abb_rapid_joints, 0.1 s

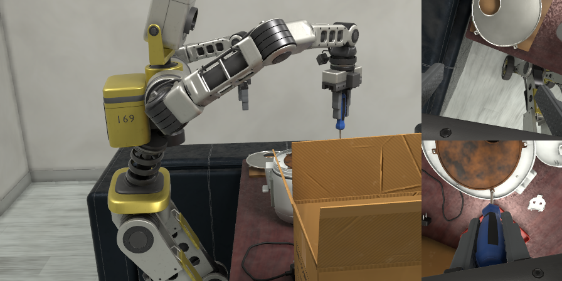R joints 125 15 -123 74 -50 83 97, 500 -90 326, -3 0 -100, 78 63 -3, 24. L joints 132 98 -120 128 93 -103 31, 287 391 241, 0 0 -100, 0 -100 0, 110. Torso joints 396. Base. Camera 97 -1621 817, 3 94 -33, 100 -6 -7
T_ROB_R: MoveAbsJ [124.6,15.1,-122.7,73.8,-50.2,82.6,96.8], vmax, fine, tool0;
T_ROB_R: g_MoveTo 23.9;
T_ROB_L: MoveAbsJ [132.3,98.4,-120.2,127.8,92.8,-102.8,31.3], vmax, fine, tool0;
T_ROB_L: g_MoveTo 110.0;
Set_torso [396.3];
Set_base [0.0,0.0,0.0];

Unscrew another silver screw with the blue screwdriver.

T_ROB_R: MoveAbsJ [126.8,13.7,-126.8,74.0,-46.6,80.5,122.6], vmax, fine, tool0;
T_ROB_R: g_MoveTo 0.0;
